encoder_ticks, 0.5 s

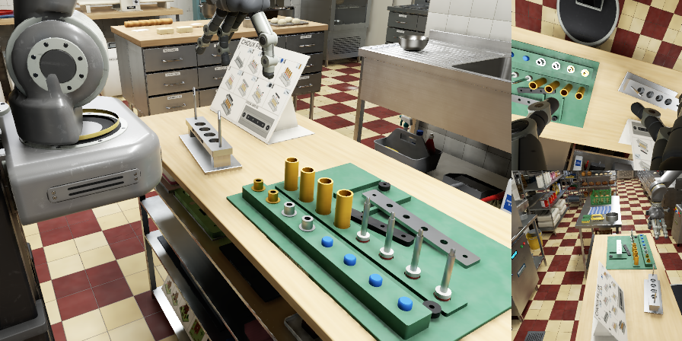R joints 13 10 42 116 -26 67 -86, 451 196 1172, 0 0 -100, -19 98 0, 121, tips 0 -75 176, 30 125 156, 0 68 178, -30 125 156. Torso joints 869. Base. Camera -19 -650 1375, 46 78 -44, 86 -51 0
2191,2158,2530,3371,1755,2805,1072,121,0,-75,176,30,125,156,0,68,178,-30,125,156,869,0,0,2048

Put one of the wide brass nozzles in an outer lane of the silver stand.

2183,2301,2470,3476,1666,2556,1045,86,0,-61,176,30,126,156,0,46,177,-30,126,156,869,0,0,2048
